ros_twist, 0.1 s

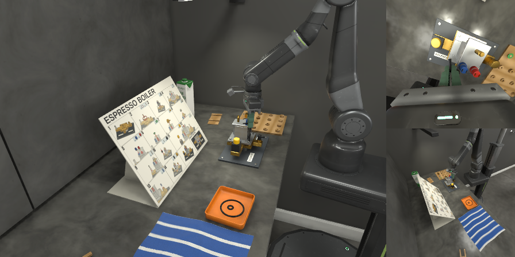R 409 25 153, 1 0 -100, 55 -84 0, 4. Base. Camera 83 992 664, 47 -75 -46, -86 -51 -4

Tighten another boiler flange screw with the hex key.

twist: {linear: {x: 0.000, y: 0.000, z: 0.000}, angular: {x: -0.01, y: 0.00, z: -2.04}}
gripper: {position: 0.000}
cmd_vel: {linear: {x: 0.000, y: 0.000}, angular: {z: 0.00}}
